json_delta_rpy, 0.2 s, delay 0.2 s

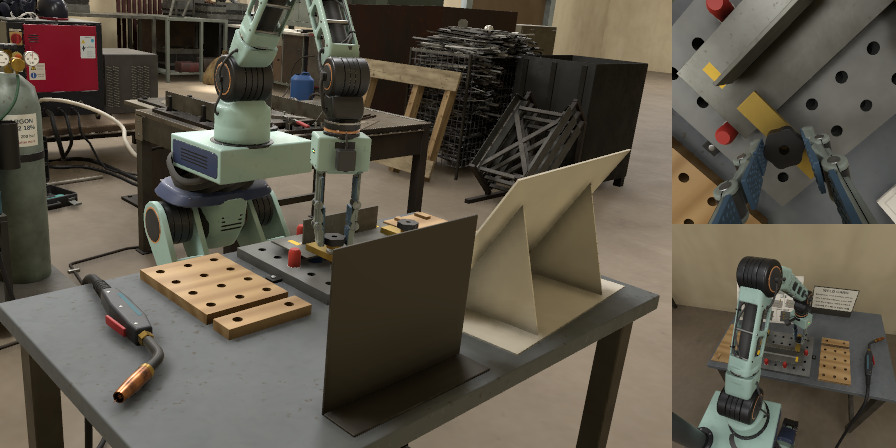R 495 -117 89, 0 0 -100, 48 88 0, 40. Base. Camera 1360 -931 488, -69 65 -31, 67 74 7

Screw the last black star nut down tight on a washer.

{"arm": {"position": {"x": 0.0, "y": 0.4, "z": -0.3}, "rotation": {"roll": 0.2, "pitch": 0.3, "yaw": -23.9}, "grip": 0.22}}
